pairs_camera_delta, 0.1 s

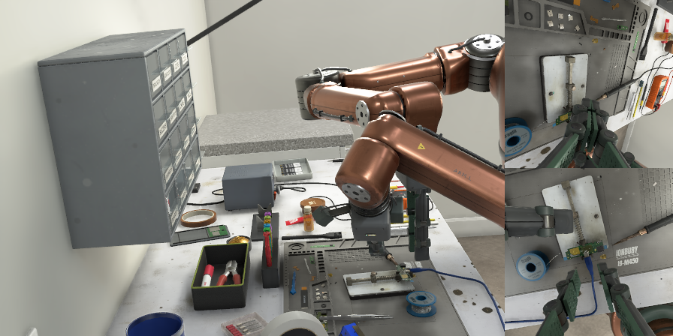R 310 143 1186, 10 95 29, -3 -29 96, 30. L 229 145 1168, 22 52 82, 11 -85 51, 0. Camera 592, -9 -95 -29

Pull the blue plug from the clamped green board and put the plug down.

R: position x=+0 y=+3 z=+1 rotation rx=+0.1 ry=+0.0 rz=+0.0 | L: position x=+0 y=+2 z=+1 rotation rx=+0.1 ry=+0.1 rz=+0.1
